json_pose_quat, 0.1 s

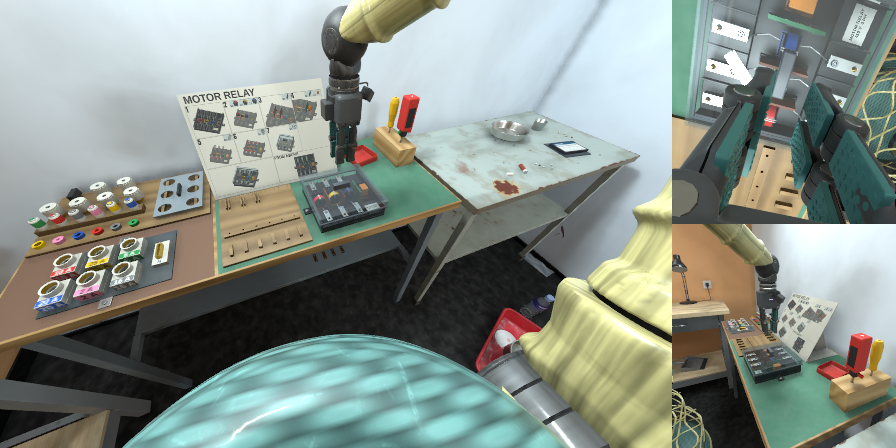R 639 -150 176, 0 0 -100, -99 -15 0, 24. Camera 127 -18 482, 66 -15 -74, -22 -98 0
{"arm": {"position": [0.639, -0.150, 0.176], "rotation": [0.001, -0.758, 0.652, -0.002], "gripper": 0.024}}

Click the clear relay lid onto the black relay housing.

{"arm": {"position": [0.639, -0.150, 0.187], "rotation": [0.000, -0.758, 0.652, -0.001]}}
